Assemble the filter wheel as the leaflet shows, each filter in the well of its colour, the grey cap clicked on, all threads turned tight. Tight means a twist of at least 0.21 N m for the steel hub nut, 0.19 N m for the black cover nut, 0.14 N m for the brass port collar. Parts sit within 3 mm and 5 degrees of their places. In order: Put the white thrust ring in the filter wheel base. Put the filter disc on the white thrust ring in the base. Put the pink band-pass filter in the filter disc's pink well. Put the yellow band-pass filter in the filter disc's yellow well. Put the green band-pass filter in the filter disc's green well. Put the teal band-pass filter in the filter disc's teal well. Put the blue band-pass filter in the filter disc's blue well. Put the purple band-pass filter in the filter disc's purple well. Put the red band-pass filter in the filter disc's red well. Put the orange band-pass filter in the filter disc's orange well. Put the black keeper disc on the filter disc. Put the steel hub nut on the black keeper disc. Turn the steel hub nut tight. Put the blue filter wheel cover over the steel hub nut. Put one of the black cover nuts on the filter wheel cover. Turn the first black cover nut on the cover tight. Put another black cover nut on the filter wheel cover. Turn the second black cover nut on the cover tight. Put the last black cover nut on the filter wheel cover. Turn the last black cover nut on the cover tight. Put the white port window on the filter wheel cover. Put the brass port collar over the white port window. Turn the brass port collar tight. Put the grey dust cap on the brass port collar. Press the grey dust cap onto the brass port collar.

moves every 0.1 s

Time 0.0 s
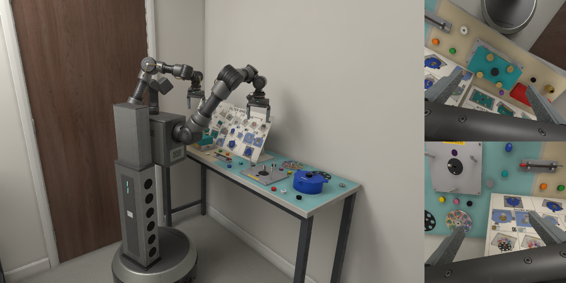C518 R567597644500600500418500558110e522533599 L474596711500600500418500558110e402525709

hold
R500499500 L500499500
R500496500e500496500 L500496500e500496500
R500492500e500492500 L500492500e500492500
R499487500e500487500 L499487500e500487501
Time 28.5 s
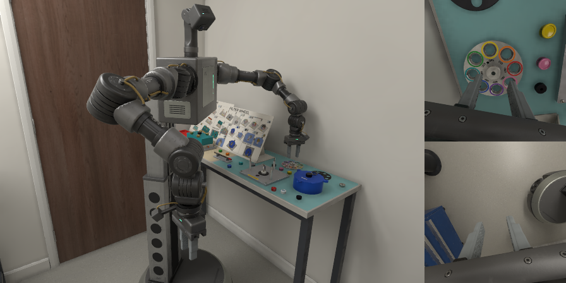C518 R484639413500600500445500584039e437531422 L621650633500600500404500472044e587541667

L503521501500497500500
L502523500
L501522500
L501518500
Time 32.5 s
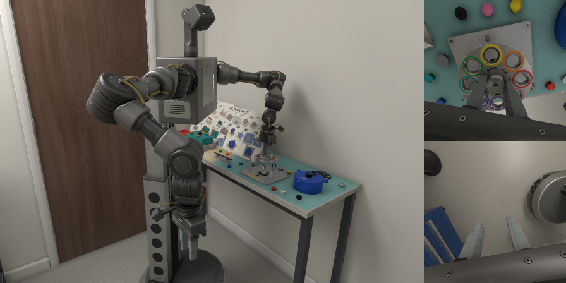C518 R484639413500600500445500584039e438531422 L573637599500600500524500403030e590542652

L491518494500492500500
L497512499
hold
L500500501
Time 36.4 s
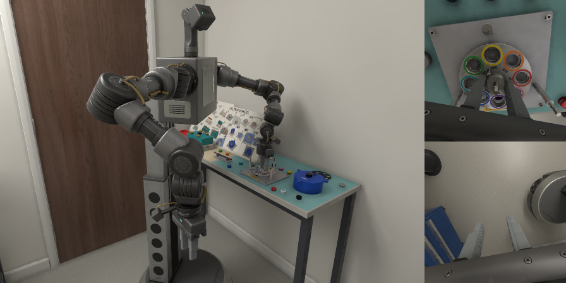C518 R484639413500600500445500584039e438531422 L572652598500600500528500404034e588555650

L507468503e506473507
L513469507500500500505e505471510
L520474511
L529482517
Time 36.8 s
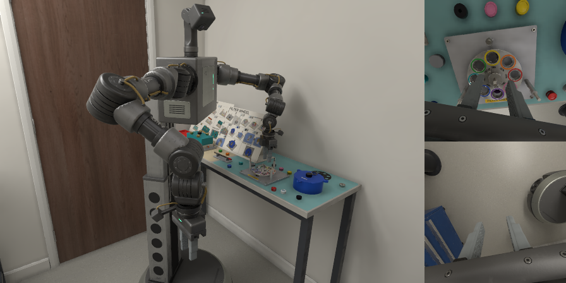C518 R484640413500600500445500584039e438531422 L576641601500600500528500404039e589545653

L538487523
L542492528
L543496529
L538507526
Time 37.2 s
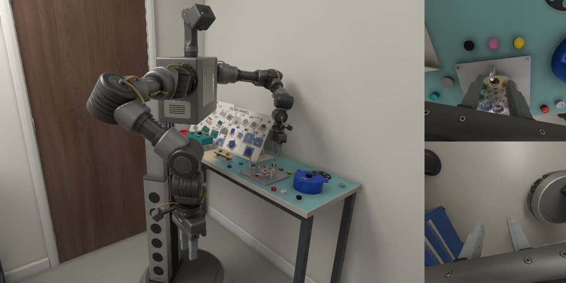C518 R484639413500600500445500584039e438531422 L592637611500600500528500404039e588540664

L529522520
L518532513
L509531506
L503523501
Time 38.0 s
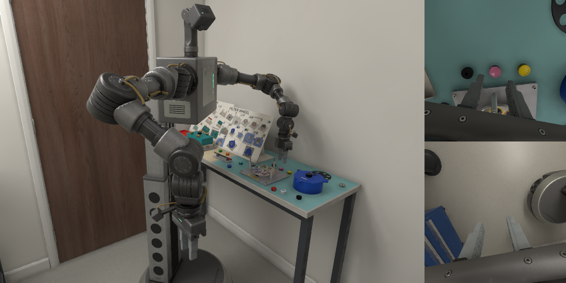C518 R484639413500600500445500584039e438531422 L600649616500600500528500404039e586547666

L500507501
L501515501500499501500
L500522501
L501523500e499512493
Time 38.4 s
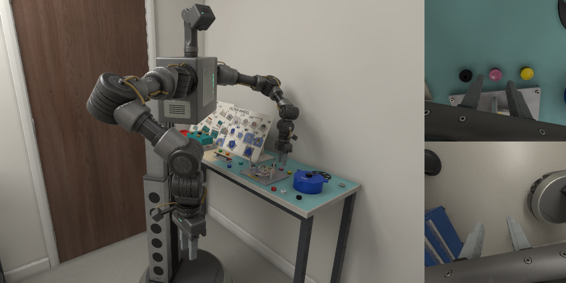C518 R484639413500600500445500584039e438531422 L601654616499600500529500404039e586550665

L500521501
L500516501
L500509500
hold
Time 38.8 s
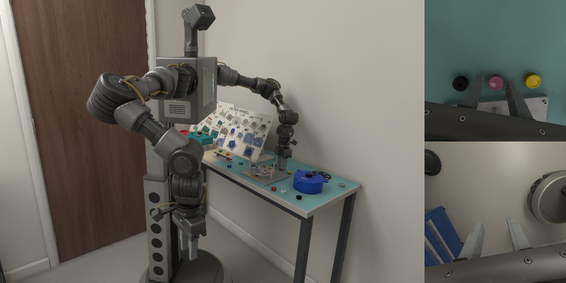C518 R484640413500600500445500584039e438531422 L600661617499600500529500404039e586554663

hold
L500499500500500500478
hold
hold
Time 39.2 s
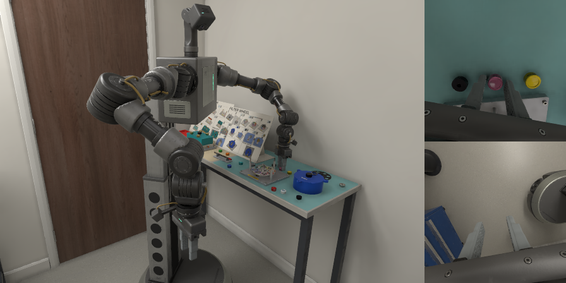C518 R484640413500600500445500584039e438531422 L601661617499600500529500404026e586554663

hold
hold
hold
hold
L500500500500500500490
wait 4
L500490500500501500500
L500478500500502500500
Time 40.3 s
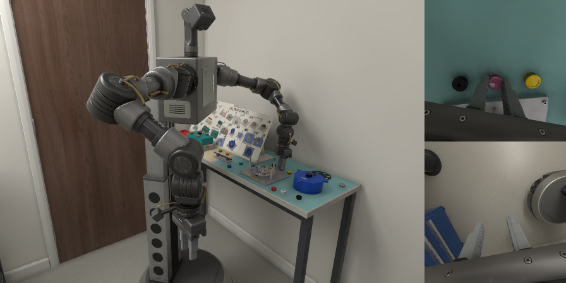C518 R484640413500600500445500584039e438531422 L600660617499600500529500404024e586553663

L500462500500506499500
L497451499500510500500
L493448495500512500500
L487452490500513501500e504468501
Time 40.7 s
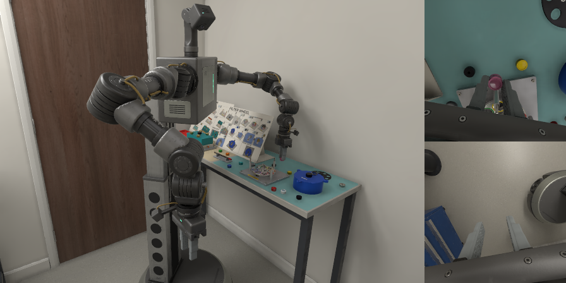C518 R484639413500600500445500584039e438531422 L600643616500600500518499402024e587543667

L480468483500512500500e505477491
L473485477500511500500
L466500470500511500500
L461508465500512501500
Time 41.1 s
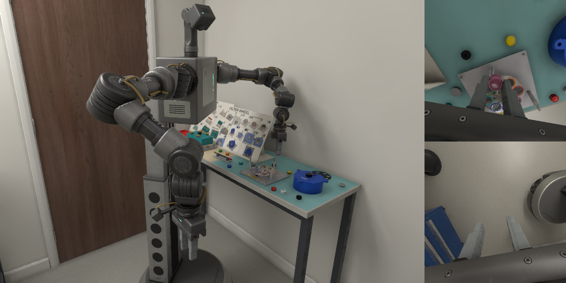C518 R484640413500600500445500584039e438531422 L590635607500600500503500400024e589537661

L458514462500514501500
L459517462500514500500
L464521464500513500500
L471523468500511500500
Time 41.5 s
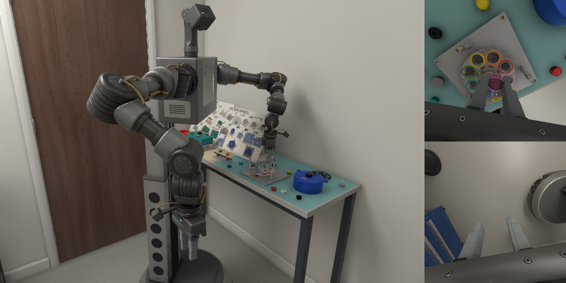C518 R484640413500600500445500584039e438531422 L575641593500600500484500401024e590545645

L482524479500508500500
L491521489
L498514497
L500506500499500500500
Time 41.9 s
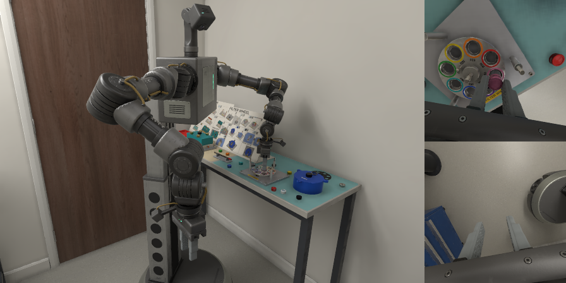C518 R484640413500600500445500584039e438531422 L570649587500600500478500403024e589552637

hold
hold
hold
L500506500
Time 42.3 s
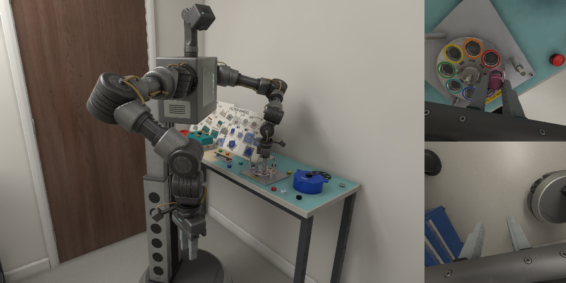C518 R484640413500600500445500584039e438531422 L570649587500600499477499403024e589552637

L500512500501500500500e499504495
L499514500e498507494
L500510500
L499506500
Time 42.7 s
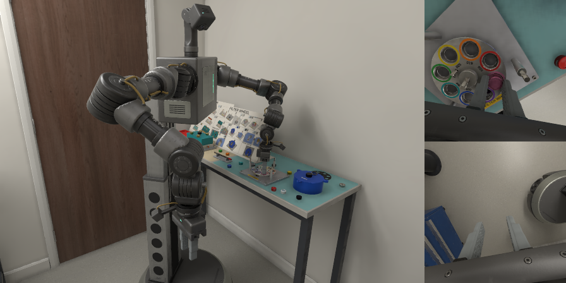C518 R484640413500600500445500584039e438531422 L570654587500600500477500403024e588554636

L500502500
hold
hold
L500500500500500500510
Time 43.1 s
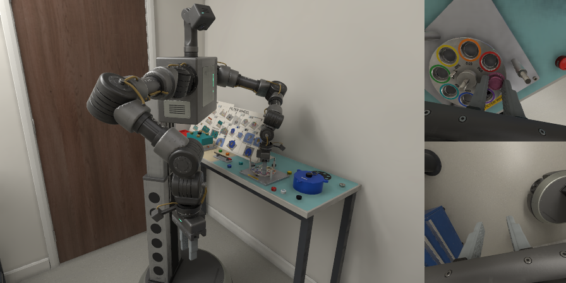C518 R484639413500600500445500584039e438531422 L570654587500600500477500403024e588555636

L500500500500500500506
hold
hold
L500495500500500500510
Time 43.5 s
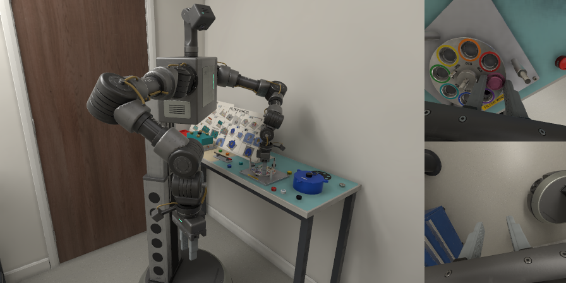C518 R484640413500600500445500584039e438531422 L570654587500600500477500403030e588555636

L500486500500501500500
L500473500500504500500
L500462501500507500500
L500460500500508500500
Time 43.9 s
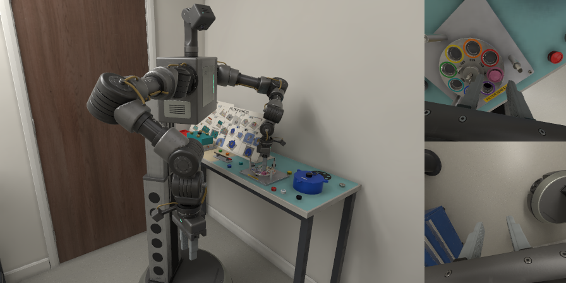C518 R484640413500600500445500584039e438531422 L570646587500600500473500404040e590548636

L500466500500507500500
L500478500500505500500
hold
hold
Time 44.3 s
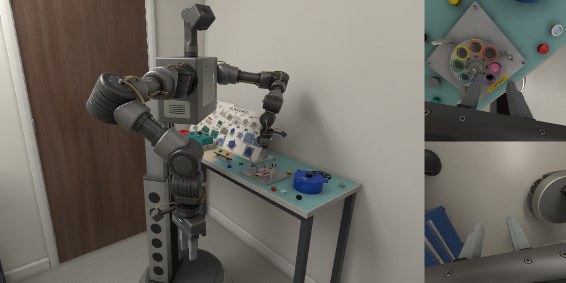C518 R484640413500600500445500584039e438531422 L570636586500600500466500406040e591541637

hold
hold
hold
B500500503
B500500513
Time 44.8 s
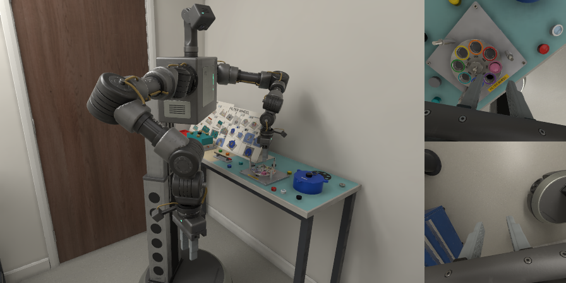C518 R485640413500600500445500584039e438531422 L570636587500600500467500406040e591541637

L500500501 B500500527
R502499501 B500500542
L501500503 B500500554
R503499502 B500500564
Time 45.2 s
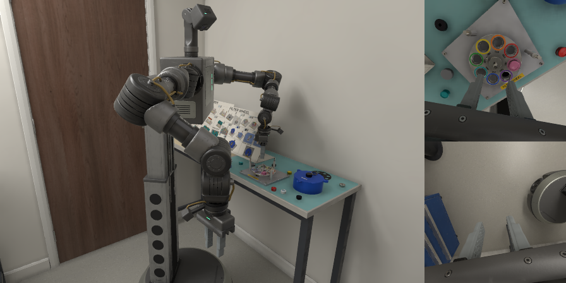C518 R507640417500600500435500576039e455531420 L568636601500600500479500402040e584541651

L500500502 B500500571
B500500575
L499500501500499500500 B500500577
B499500576
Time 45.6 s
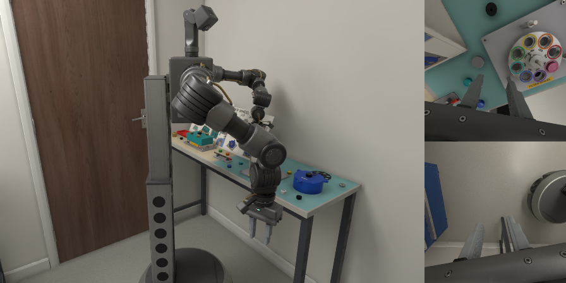C518 R541640431500600500420500560039e490531422 L561636623500600500501500400040e566541675

B499500573
B500500566
B500500557
L500500499 B500500546
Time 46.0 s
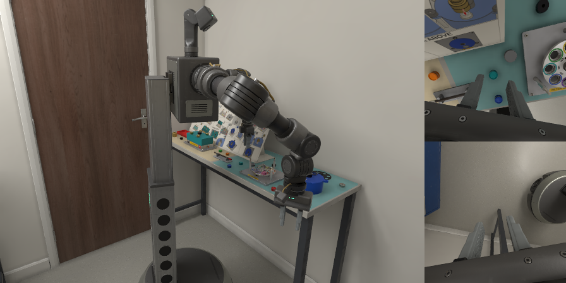C518 R567639448500600500410500544039e520531430 L551636641500600500520500402040e546541693

B500500533
R499500498 L500499498 B500500519
R498500498 L501499498500501500500
hold
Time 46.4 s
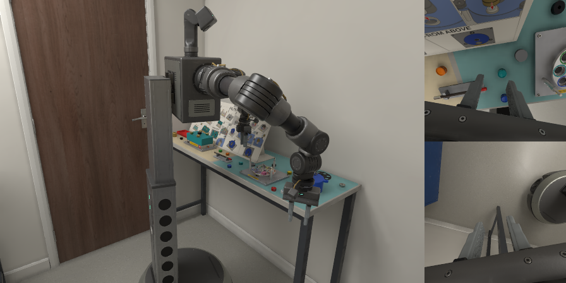C518 R573639453500600500408500539039e530531434 L548636644500600500524500403040e538541698

hold
R500500500
hold
hold
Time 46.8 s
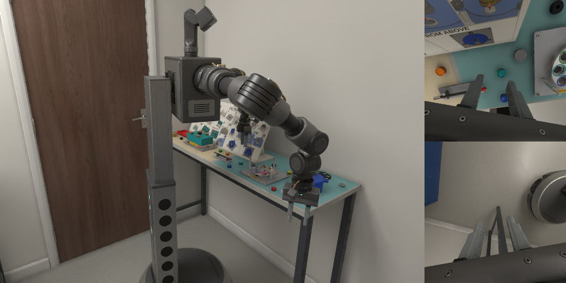C518 R573639452500600500408500540039e529531434 L549636644500600500524500403040e538541698

hold
hold
R502500510 L494502508500504500500
R505501522 L488504517500508500500
R510501539 L480508530500513500500
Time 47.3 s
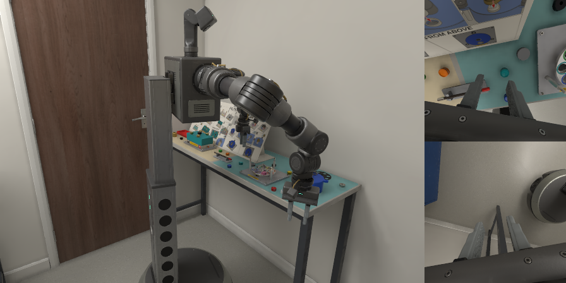C518 R574640456500600500408500540039e531532435 L547636647500600500519500402040e536541701

R513501550 L475510539500517500500
R514501557 L470512544500519500500
R514501558 L469512545500520500500
R514501558 L468511545500520500500
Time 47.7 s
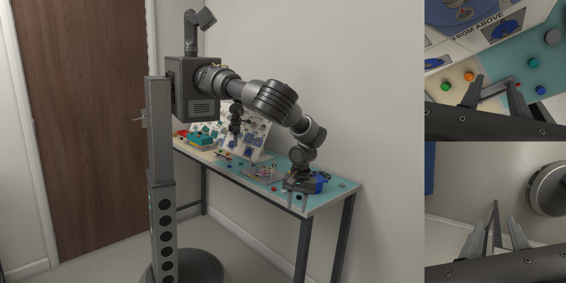C518 R579640476500600500408500540039e544536440 L536640662500600500495500400040e524544715

R514502557 L469511545500521500500e454501539
R514502557 L469511545500521500500e452499536
R514501557e545510534 L470512544500520500500
R515501558 L471512542500519500500
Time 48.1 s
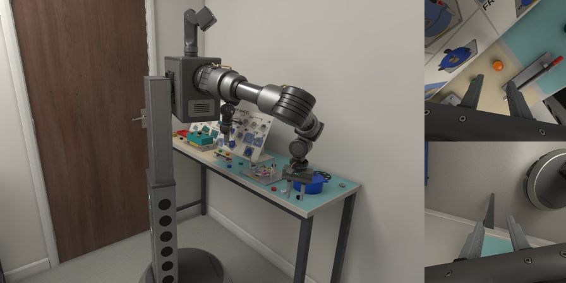C518 R584641499500600500408500540039e561541451 L524645679500600500468500405040e505544729

R514501558 L474511537500517500500
R514502558 L482510526500512500500
R514502556 L491509514
R515502557 L497506505501502500500
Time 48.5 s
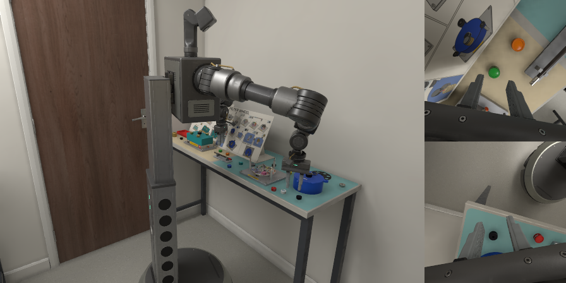C518 R589641521500600500408500540039e577545469 L516649690500600500453500412040e491545735

R515503556
R515502557e529505554
R514501558
R514501559500500499500
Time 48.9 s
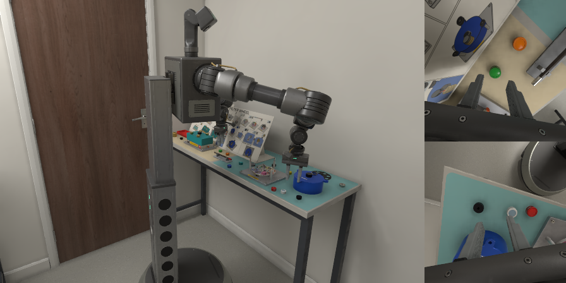C518 R595642543499600500408499540039e588547489 L516650691500600501452500412040e491545735

R514502558
R514502557 L500500500
R515501556
R514501557
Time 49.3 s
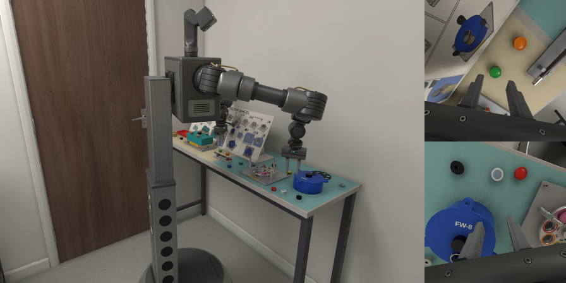C518 R600643566500600500408500540039e593550511 L516650691500600500452500412040e491546735

R515501558e505500560
R514502558
R514502557
R513506554
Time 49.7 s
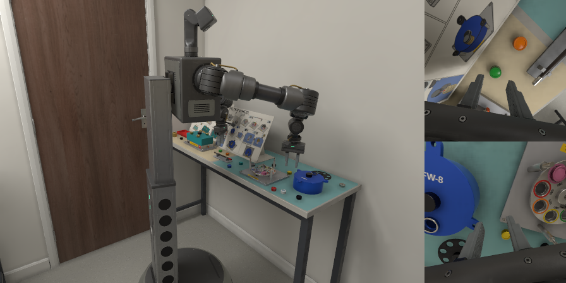C518 R605644588500600500408500540039e594551534 L516650691500600500452500412040e491546735

R512509548
R508514533
R505516518
R502512505
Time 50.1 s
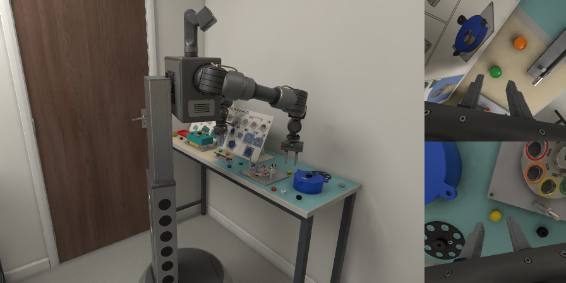C518 R609649603500600500408500540039e590554551 L516650691500600500452500412040e491546735

hold
hold
hold
R500500500
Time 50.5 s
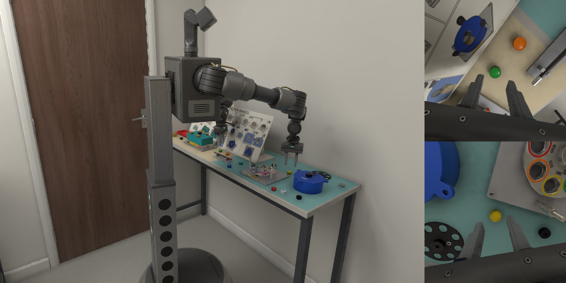C518 R609650603500600500408500540039e589555552 L516650691500600500452500412040e491546735

R500504501
R501510501
R501517501
R501522501
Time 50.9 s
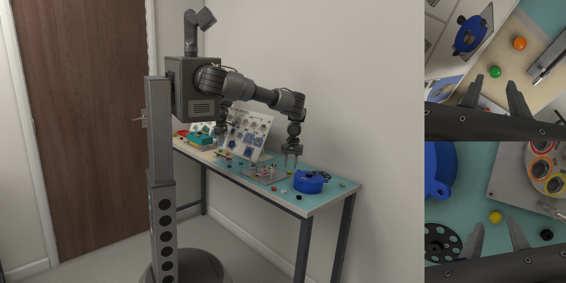C518 R609653603500600500408500540039e588557553 L516650691500600500452500412040e491546735

R500522501
R500519501
R501512500
R500506500
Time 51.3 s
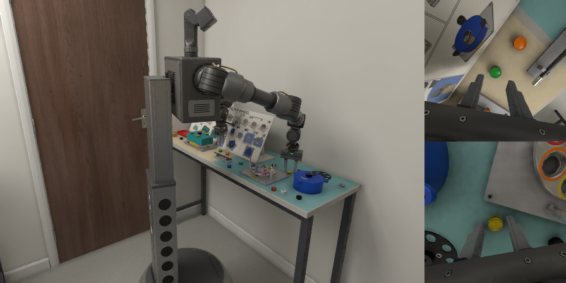C518 R609661604500600500408500540039e585562556 L516650691500600500452500412040e491546735

hold
hold
R500499500500500500478
hold
hold
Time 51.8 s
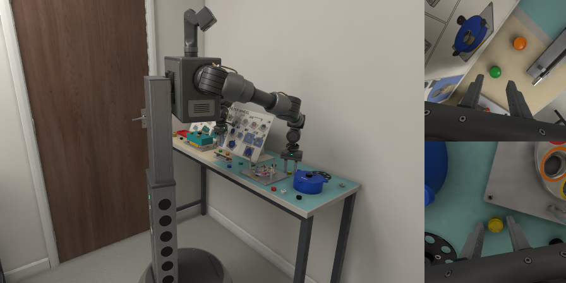C518 R609661604500600500408500540032e585562556 L516650691500600500452500412040e491546735

hold
hold
hold
hold
R500500500500500500490
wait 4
R499490499
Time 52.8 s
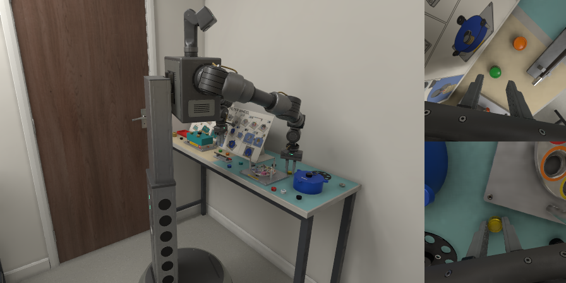C518 R609661604500600500408500540023e585562556 L516650691500600500452500412040e491546735

R496479498
R488471496e512481481
R477472492e512484476
R463480487e510491472
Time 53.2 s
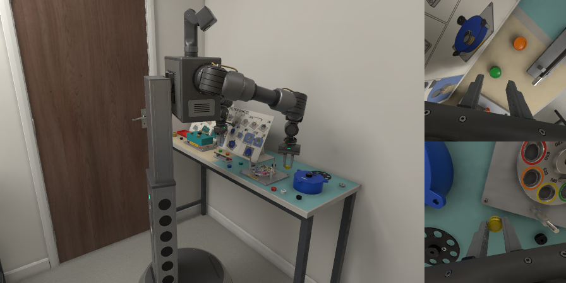C518 R603651602500600500408500540023e589556550 L516650691500600500452500412040e491545735

R453488485e507498474
R455494491e504498487
R462496500e501496503
R469497513e498496515
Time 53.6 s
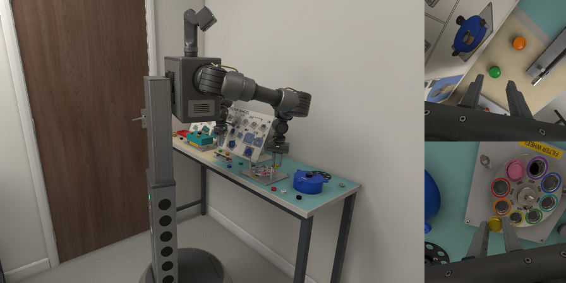C518 R587648599500600500408500540023e591555544 L516650690500600501452501412040e491546735

R474497520e496494524
R482502517e496496522
R491507510e497497515
R497508503
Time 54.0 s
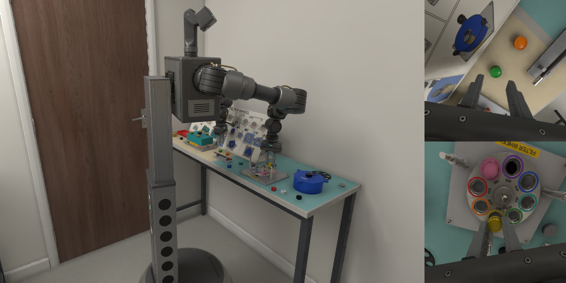C518 R581649605500600500408500540023e590553551 L516650691500600500452500412040e491546735

hold
hold
hold
hold
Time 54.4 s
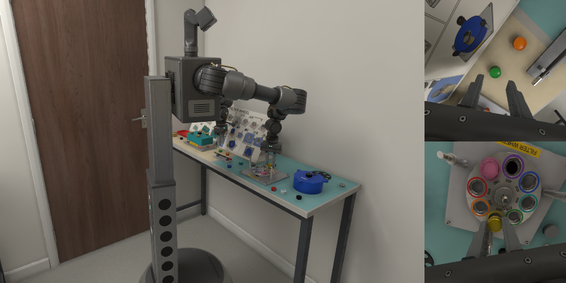C518 R581650605500600500408500540023e590553551 L516650691500600500452500412040e491546735

hold
R500505500
R500510500
R500512500
